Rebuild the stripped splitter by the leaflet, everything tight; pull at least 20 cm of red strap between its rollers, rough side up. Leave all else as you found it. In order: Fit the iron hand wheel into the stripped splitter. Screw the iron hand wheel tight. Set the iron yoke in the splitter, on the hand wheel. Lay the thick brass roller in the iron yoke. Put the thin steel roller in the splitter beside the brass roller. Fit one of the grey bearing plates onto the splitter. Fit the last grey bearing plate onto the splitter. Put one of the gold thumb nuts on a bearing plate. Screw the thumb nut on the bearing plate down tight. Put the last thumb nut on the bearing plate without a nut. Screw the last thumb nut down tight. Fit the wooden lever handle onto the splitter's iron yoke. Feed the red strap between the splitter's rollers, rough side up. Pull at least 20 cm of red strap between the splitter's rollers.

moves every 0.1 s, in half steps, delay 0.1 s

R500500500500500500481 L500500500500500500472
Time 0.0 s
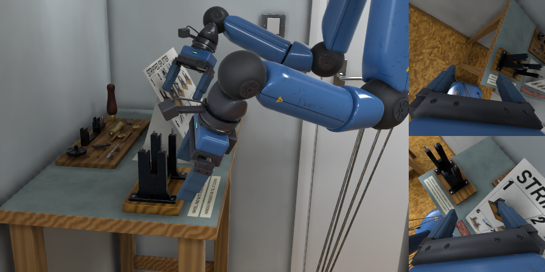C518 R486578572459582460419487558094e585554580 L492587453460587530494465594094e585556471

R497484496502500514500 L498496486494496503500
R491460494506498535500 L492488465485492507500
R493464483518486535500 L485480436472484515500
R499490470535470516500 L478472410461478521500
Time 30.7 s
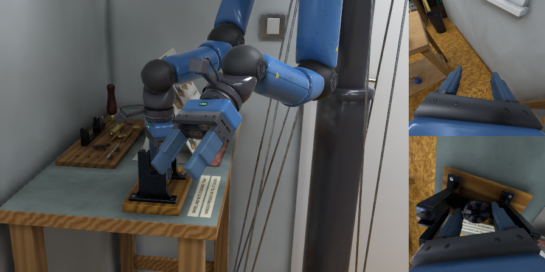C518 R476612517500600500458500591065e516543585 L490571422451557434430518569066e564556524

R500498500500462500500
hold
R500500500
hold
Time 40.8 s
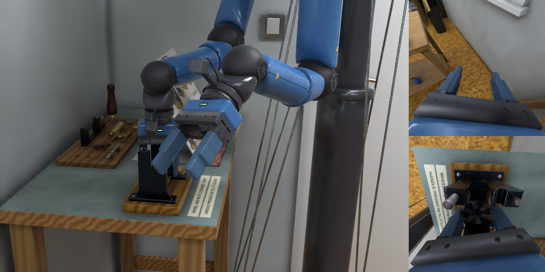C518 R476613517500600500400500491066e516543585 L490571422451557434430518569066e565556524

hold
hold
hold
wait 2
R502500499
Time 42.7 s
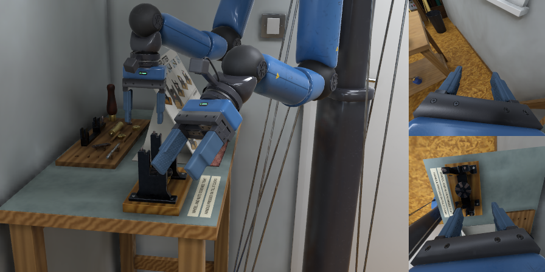C518 R464583528497600494400497507065e514546592 L490571422451557434430518569066e564556524

R429500582500526500500
R436500584500526500500
R444500590502526499500
R452500594502526499500
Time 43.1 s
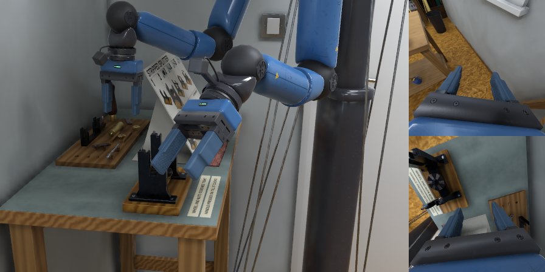C518 R448583546496600493404498528065e509547600 L490571422451557434430518569066e564556524

R459500599502526501500
R466500601502526501500
R471500604502524501500
R474500607502524501500
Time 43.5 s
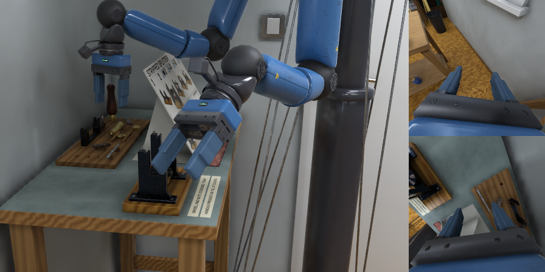C518 R439583568495600495411498546065e508549608 L490571422451557434430518569066e564556524

R473500605502524501500
R474500601502524501500
R478498579502518501500
R487500551501512502500
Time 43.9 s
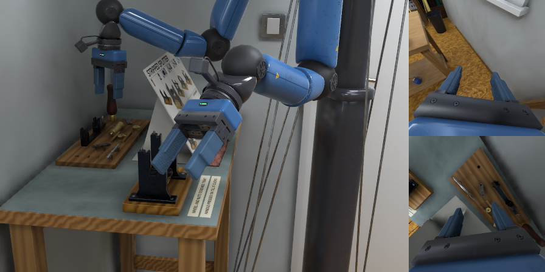C518 R433583591494600497422497562065e509550615 L490571422451557434430518569066e564556524

R494500524
R500500506502502499500
hold
hold
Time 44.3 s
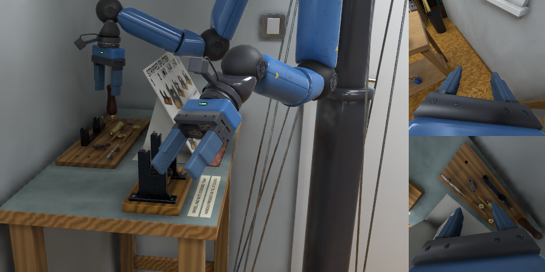C518 R431584599493600498425496566065e509550618 L490571422451557434430518569066e564556524

hold
B498505505
B493514512
B488524520
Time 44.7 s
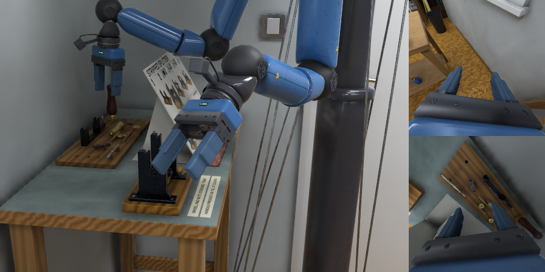C518 R431584598493600498425496566065e509550617 L491571422452557434429519568066e565556523

B485531527
B483536531
B482537532
B482535531
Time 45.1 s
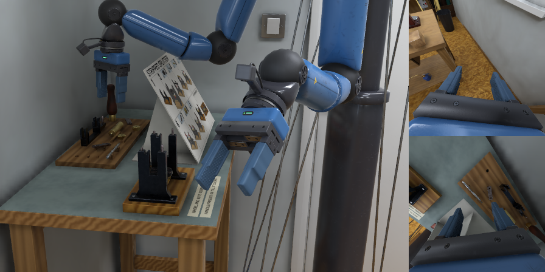C518 R439584575494600498420496560065e515550601 L511571405457557430424519562066e578556512

B485530527
B489523521
B494513513
B498504505
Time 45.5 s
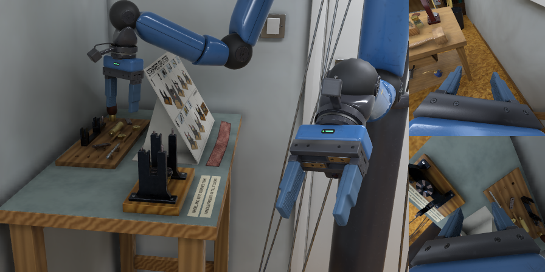C518 R450583552493600498415496553065e522550584 L537572388462558427419518556066e593556500

hold
hold
hold
hold
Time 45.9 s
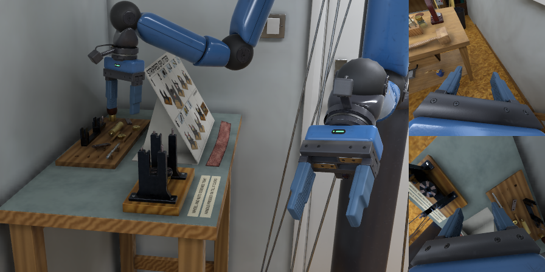C518 R450584551494600497415496552065e523550582 L538571387463557427419518555066e594556500

hold
R502476496497500508500 B500500500
R496454498492500519500
R490430503487500529500
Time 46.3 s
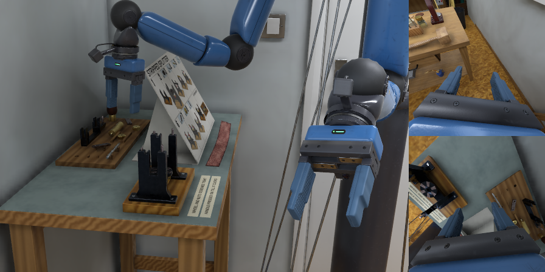C518 R450582550491600496415494552065e523551583 L538571387463557427419518555066e594556500

R485416508485498536529
R484422520489494533500
R481436536497488528500
R475460555506484520500
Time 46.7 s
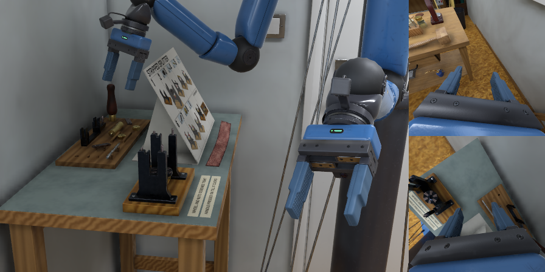C518 R447565552468594487417479552066e528552586 L538571387463557427419518555066e594556500

R471482571513480513500
R464498588519478508500
R463508596522476502500
R465514598524476500500
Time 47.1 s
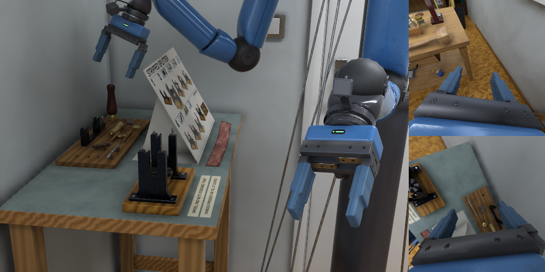C518 R441560567459591489414466537094e528553590 L538571387463557427419518555066e594556500

R469516591524476498500
R480524566517482490500
R490530541510490483500
R498528520506494483500
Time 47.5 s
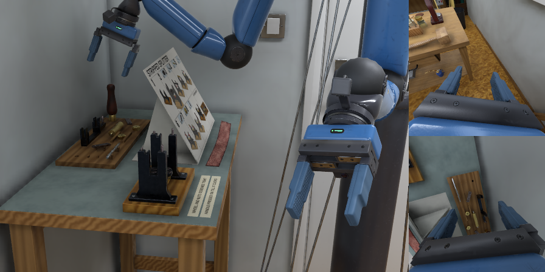C518 R434564586464593496408465516094e523551593 L538571387463557427419518555066e594556500

R501520506505498487500
R502512500501500492500
hold
R500500500
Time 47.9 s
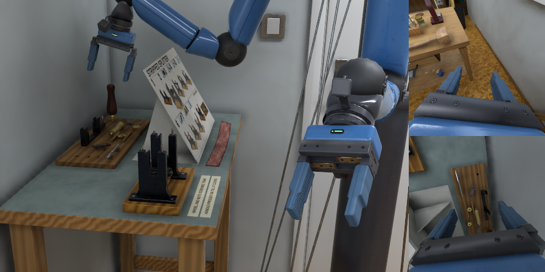C518 R434569589474596499404474512094e520550594 L538571387463557427419518555066e594556500

hold
hold
hold
hold
R495482507502500498462
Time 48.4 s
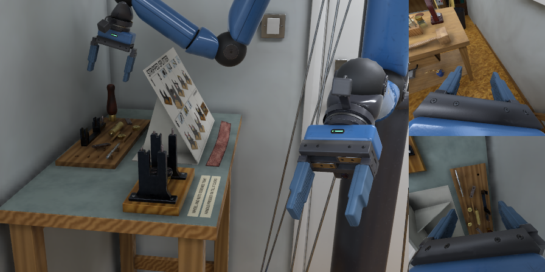C518 R434569589474597498404474512094e519550594 L538571387463557427419518555066e594556500

R489474515502500496500
R478508526501500490500
R467552537501498486500
R462572542501498486500
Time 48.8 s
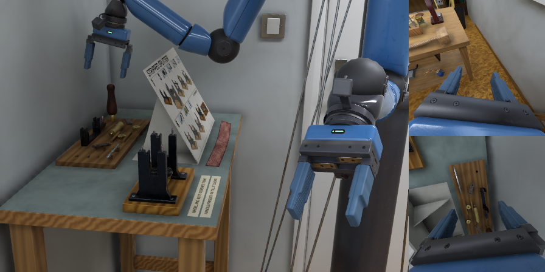C518 R430569593480598499403480512087e514548595 L538571387463557427419518555066e594556500

R462576544501498486500
R462576544503496486500
R462576544503496486500
R464574540501498488500
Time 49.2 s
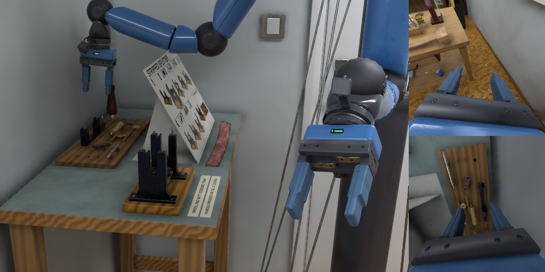C518 R421586603492600500401492509056e506544598 L538571387463557427419518555066e594556500

R469570535501498490500
R477564528501498492500
R486556517502500496500
R495538507
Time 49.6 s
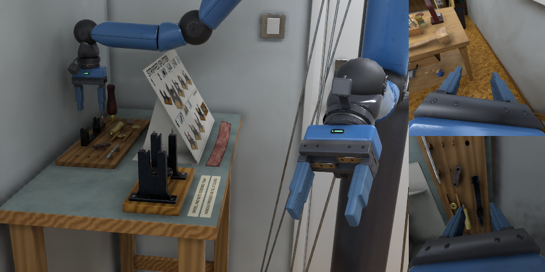C518 R415602610500600500400500508056e496536601 L538571387463557427419518555066e594556500

R498520502500500500500
R500508500
hold
hold
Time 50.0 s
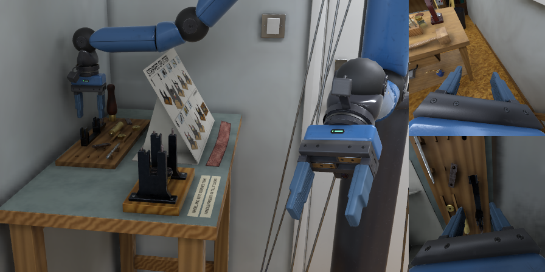C518 R415606610500600500400500508056e493534602 L538571387463557427419518555066e594556500

hold
hold
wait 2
R498540500500504500478
R496582500500508500500
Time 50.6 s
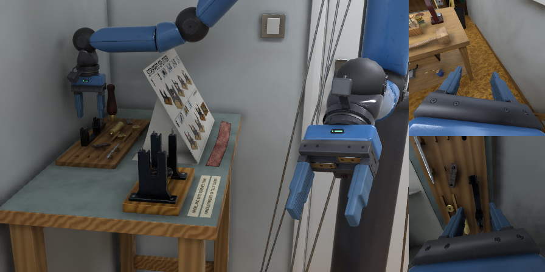C518 R415607610500600500400500509056e493534602 L538571387463557427419518555066e594556500

R498582500500506500500
R498558500500504502500
R500532500
R502512500
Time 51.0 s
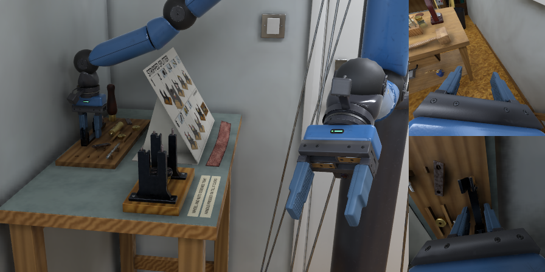C518 R414623610500600500401500513034e485526603 L538571387463557427419518555066e594556500

hold
hold
R500498500500500500466
hold
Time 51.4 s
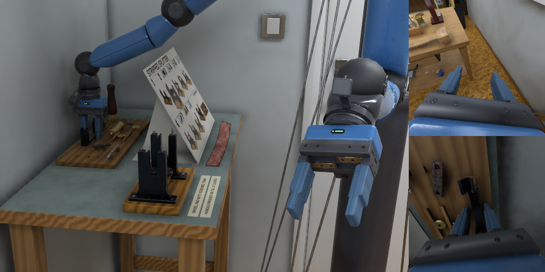C518 R415623610500600500401500513034e483524603 L538571387463557427419518555066e594556500

hold
hold
hold
hold
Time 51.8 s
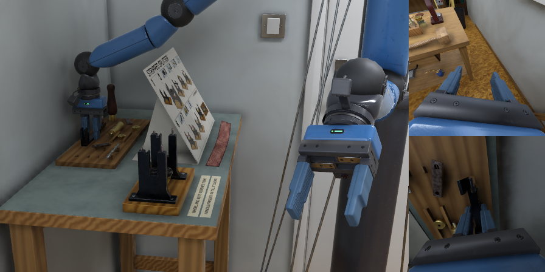C518 R415624610500600500401500513017e483524603 L538571387463557427419518555066e594556500

hold
hold
R498478500
R498456500
R500432500
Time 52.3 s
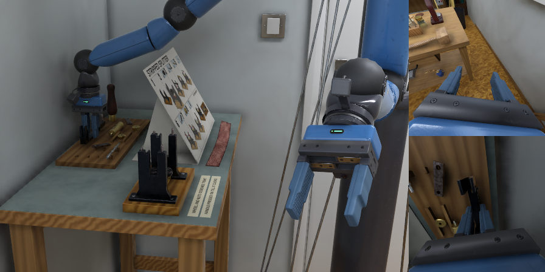C518 R414621610500600500401500513017e485526603 L538571387463557427419519555066e594556500

R504410498
R507402491
R512410483
R523428466
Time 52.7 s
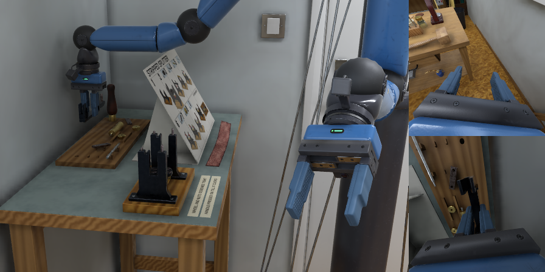C518 R415602609499600500401499513017e494535601 L538571387463557427419518555066e594556500

R533444449
R544464433498500498500
R552478419
R560486412498500500500
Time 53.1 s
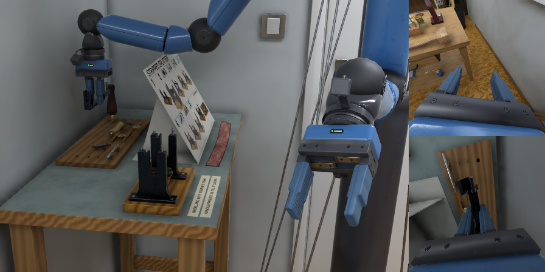C518 R423592597500600499401500513017e502541597 L538571387463557427419519555066e594556500

R562488410
R561490408498500500500
R559490408
R560490410
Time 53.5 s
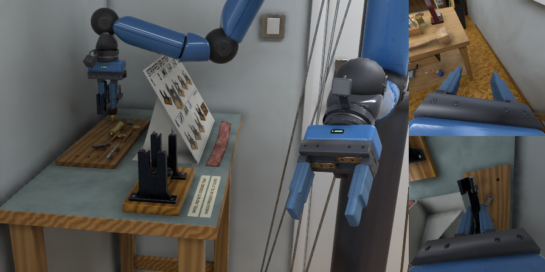C518 R437590577499600498401500513017e513547590 L538571387463557427419518555066e594556500

R560490410498500500500
R560490410
R559490408498500500500
R561488408
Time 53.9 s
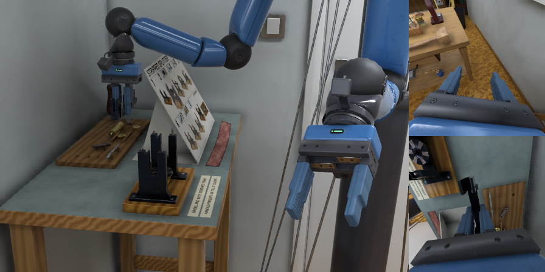C518 R450588557499600497401499513017e522550585 L538571387463557427419518555066e594556500

R562490410498500498500
R559490408496500498500
R559490408
R560490410498500500500
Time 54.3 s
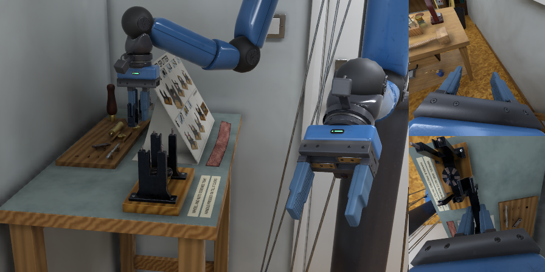C518 R463586537499600495401500514017e528552581 L538571387463557427419518555066e594556500

R558492414498500500500
R547502429
R533516449
R517522472498500500500
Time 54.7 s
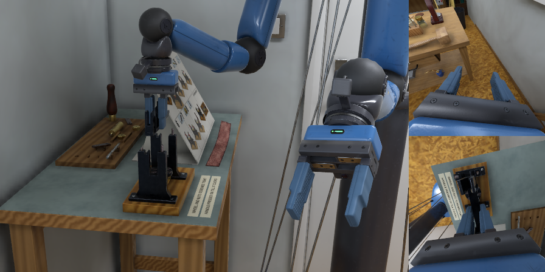C518 R475586520499600495401500514017e531551576 L538571387463557427419518555066e594556500

R505520491
R500512500
R500504500
hold
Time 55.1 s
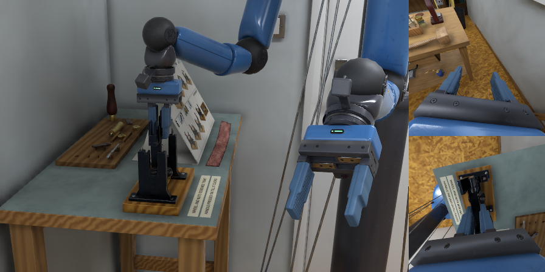C518 R476590518499600494401500514017e532552576 L538571387463557427419518555066e594556500

hold
hold
hold
hold
hold
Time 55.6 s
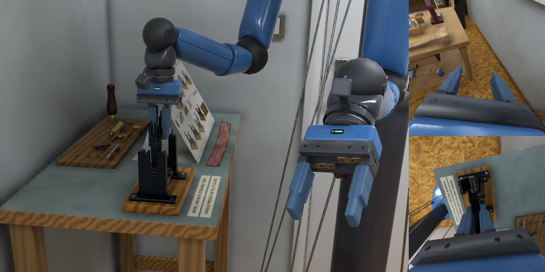C518 R476590517499600494401500514017e532552575 L538571387463557427419518555066e594556500

R500504502
R500510502
R502512502
R502510502
R500506504
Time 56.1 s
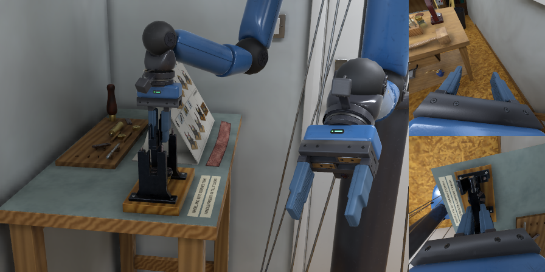C518 R476593518499600494401500514017e532552576 L538571387463557427419518555066e594556500

hold
R500498504
R500500504
R500502504502500500500
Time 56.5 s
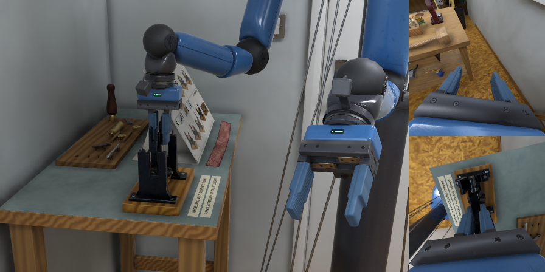C518 R476594518499600494401500514017e533552577 L538571387463557427419518555066e594556500

R500506504
R500508502508500497500
R500506502512500497500
R500502500510500499500
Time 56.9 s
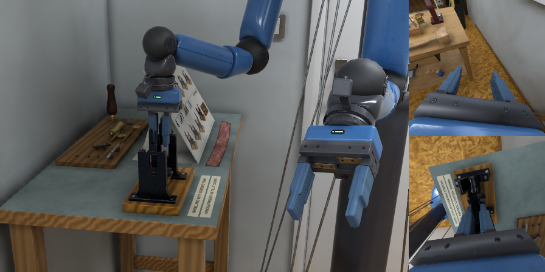C518 R476595518500600496401500514017e532552576 L538571387463557427419518555066e594556500

hold
hold
hold
hold
R500496502
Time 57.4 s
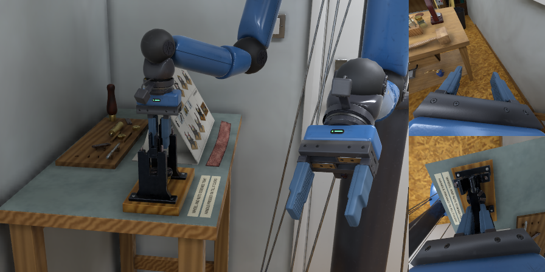C518 R476596518500600500401500514017e531551574 L538571387463557427419518555066e594556500

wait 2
R500524502
R500550502
R500550500
R500536500500500500515
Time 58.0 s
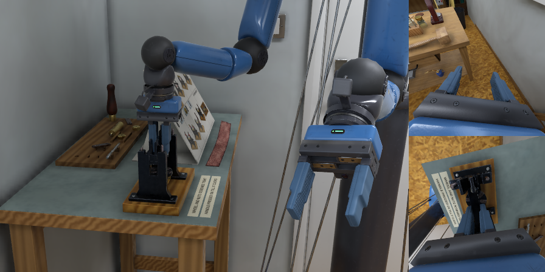C518 R476602518500600501401500514017e532551575 L538571387463557427419518555066e594556500

R500518502
hold
hold
hold
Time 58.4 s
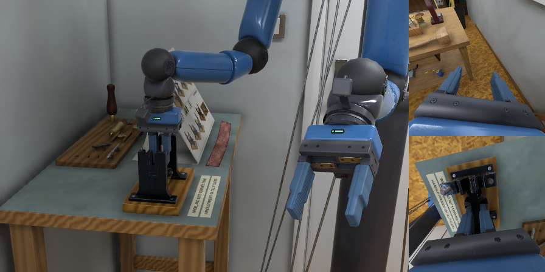C518 R476607518500600500401500514017e532551575 L538571387463557427419518555066e594556500

hold
hold
hold
R500452500
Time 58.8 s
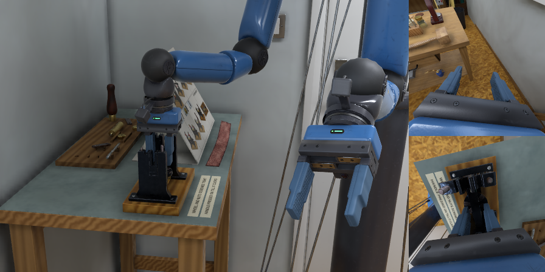C518 R476607519500600501401500514032e532552575 L538571387463557427419518555066e594556500

R496410500500500500524
R477416508
R452444521
R425474531500498500500
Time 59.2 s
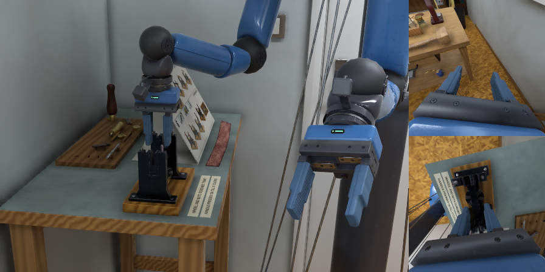C518 R474593519500600500401500514041e530551574 L538571387463557427419518555066e594556500

R407498537
R399506540500498500500
R400504542
R402504542
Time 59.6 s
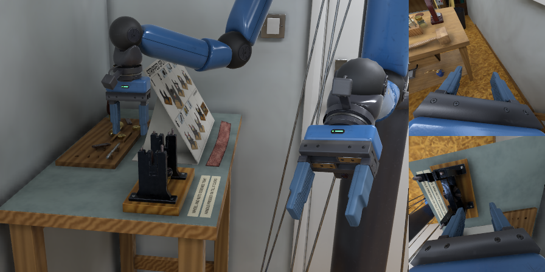C518 R455591527500600500401500513056e519547572 L538571387463557427419518555066e594556500

R404504542
R410504547500498502500
R421504554
R440506564
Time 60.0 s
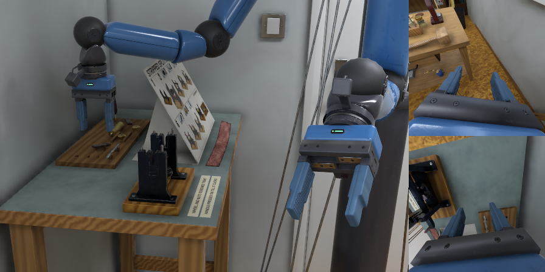C518 R434592537500600500401500512056e505539572 L538571387463557427419518555066e594556500

R457506575500498500500
R476504587
R493504595
R504506602
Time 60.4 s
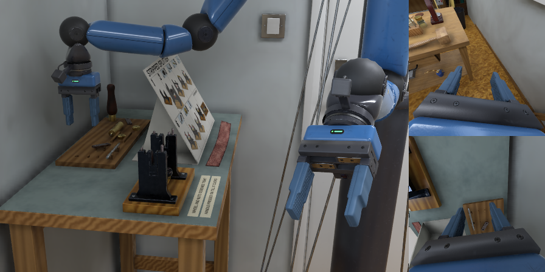C518 R423593553501600500401501511056e499537578 L538571387463557427419518555066e594556500

R510506605
R512506607
R512506607
R510506607
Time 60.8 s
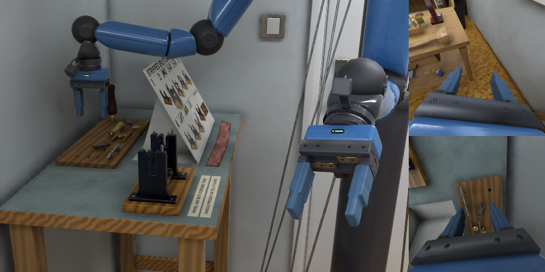C518 R425594576500600500401500511056e504542588 L538571387463557427419518555066e594556500

R510506607
R510504607502498500500
R512506605
R510506606
